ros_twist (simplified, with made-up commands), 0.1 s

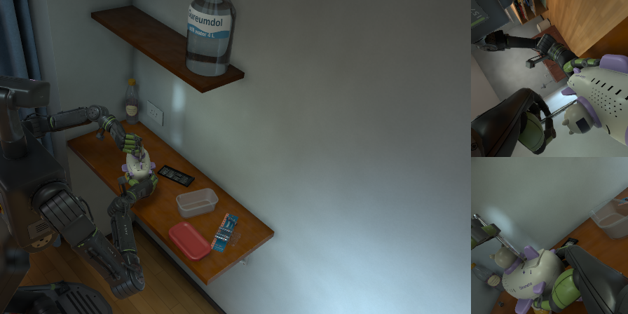R 463 20 80, 44 88 -20, 89 -45 -1, 73, tips 16 3 125, 21 92 126, 4 90 125, -12 85 121, -28 104 102. L 479 20 219, 74 -64 -21, 67 74 9, 0, tips 17 -40 105, 19 -56 107, 6 -45 63, -10 -44 56, -22 -42 50. Base. Camera -292 -1062 1271, 61 49 -62, 71 -70 14

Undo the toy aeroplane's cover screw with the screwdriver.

right_twist: {linear: {x: 0.000, y: 0.000, z: 0.000}, angular: {x: 0.00, y: 0.00, z: 0.00}}
right_gripper: {position: 0.058}
right_thumb: {thumb_x: 0.000, thumb_y: 0.000, thumb_z: 0.000}
right_index: {index_x: 0.000, index_y: 0.000, index_z: 0.000}
right_middle: {middle_x: 0.000, middle_y: 0.000, middle_z: 0.000}
right_ring: {ring_x: 0.000, ring_y: 0.000, ring_z: 0.000}
right_little: {little_x: 0.000, little_y: 0.000, little_z: 0.000}
left_twist: {linear: {x: 0.012, y: 0.003, z: 0.000}, angular: {x: 0.08, y: -0.02, z: 0.76}}
left_gripper: {position: 0.000}
left_thumb: {thumb_x: 0.000, thumb_y: 0.000, thumb_z: 0.000}
left_index: {index_x: 0.000, index_y: 0.000, index_z: 0.000}
left_middle: {middle_x: 0.000, middle_y: 0.000, middle_z: 0.000}
left_ring: {ring_x: 0.000, ring_y: 0.000, ring_z: 0.000}
left_little: {little_x: 0.000, little_y: 0.000, little_z: 0.000}
cmd_vel: {linear: {x: 0.000, y: 0.000}, angular: {z: 0.00}}
